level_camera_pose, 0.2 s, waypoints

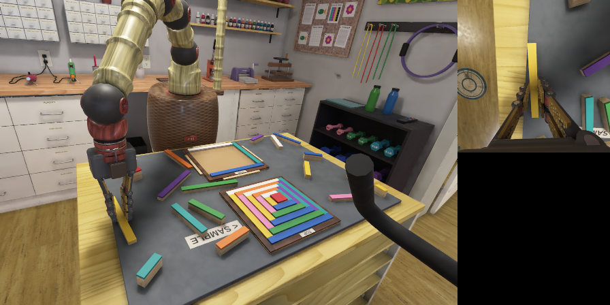R -238 425 480, 0 100 0, 80 0 60, 18. Base. Camera 1322, 4 44 90, 100 -9 0
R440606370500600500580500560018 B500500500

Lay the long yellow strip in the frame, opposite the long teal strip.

R443600375500600500580500560012 B500499500
